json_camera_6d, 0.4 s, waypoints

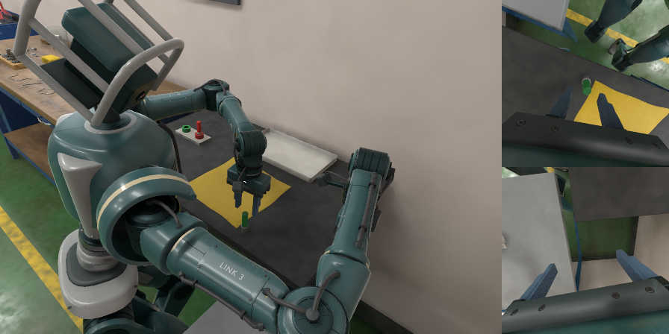R 206 172 703, -4 83 56, 53 -46 72, 110. L -12 113 911, -6 82 57, -85 -35 40, 46. Base. Camera 710, 4 -82 -57
{"right": {"position": [0.206, 0.172, 0.703], "rotation": [-0.848, -0.325, 0.418, 0.528, -0.455, 0.717], "gripper": 0.110}, "left": {"position": [-0.012, 0.113, 0.911], "rotation": [-0.529, 0.460, -0.714, -0.847, -0.346, 0.404], "gripper": 0.046}, "base": [0.000, 0.000, 0.000]}

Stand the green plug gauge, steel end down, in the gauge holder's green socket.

{"right": {"position": [0.206, 0.171, 0.703], "rotation": [-0.848, -0.325, 0.418, 0.528, -0.456, 0.716], "gripper": 0.110}, "left": {"position": [-0.012, 0.118, 0.916], "rotation": [-0.529, 0.458, -0.715, -0.847, -0.339, 0.410], "gripper": 0.046}, "base": [0.000, 0.000, 0.000]}
